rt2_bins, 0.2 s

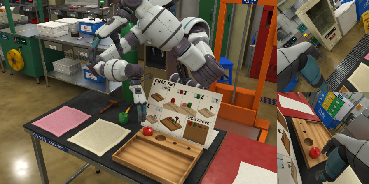R 498 245 939, 0 1 -100, 50 87 0, 68, tips 21 14 153, 30 102 155, 6 102 155. L 729 315 1351, 0 0 -100, -100 0 0, 119, tips 21 14 152, 30 -130 154, 6 -130 154. Base. Camera 1249 1218 1695, -54 -71 -45, -80 61 -1

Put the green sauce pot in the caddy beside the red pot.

0 130 91 126 128 128 127 109 128 128 128 128 128 128 128 128 128 128 128 128 128 128 128 0 128 128 128 128 128 128 128 128 128 128 128 128
